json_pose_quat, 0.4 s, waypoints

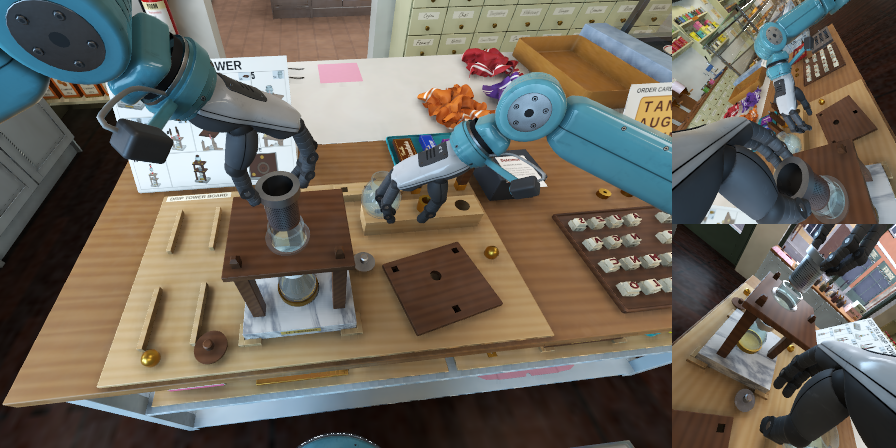R 471 -157 942, 0 0 -100, 25 97 0, 35, tips 15 22 124, 24 72 126, 7 72 126. L 429 37 1069, 0 1 -100, -51 86 1, 46, tips 15 -16 124, 24 -76 125, 7 -77 125. Base. Camera 159 -7 1319, 63 -6 -78, -10 -100 0
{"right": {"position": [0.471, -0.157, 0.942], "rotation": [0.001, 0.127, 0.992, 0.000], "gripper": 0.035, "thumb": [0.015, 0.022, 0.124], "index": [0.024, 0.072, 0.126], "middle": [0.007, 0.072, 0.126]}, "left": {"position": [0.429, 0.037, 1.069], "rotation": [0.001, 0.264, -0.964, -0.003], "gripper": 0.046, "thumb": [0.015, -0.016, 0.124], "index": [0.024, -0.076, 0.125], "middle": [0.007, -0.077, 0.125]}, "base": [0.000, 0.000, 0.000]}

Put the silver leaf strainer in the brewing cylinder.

{"right": {"position": [0.471, -0.158, 0.942], "rotation": [-0.002, 0.122, 0.993, 0.002], "index": [0.025, 0.072, 0.126]}, "left": {"position": [0.429, 0.037, 1.063], "rotation": [-0.007, 0.265, -0.964, 0.000], "gripper": 0.032, "thumb": [0.016, -0.036, 0.120], "index": [0.023, -0.065, 0.123], "middle": [0.006, -0.067, 0.123]}}
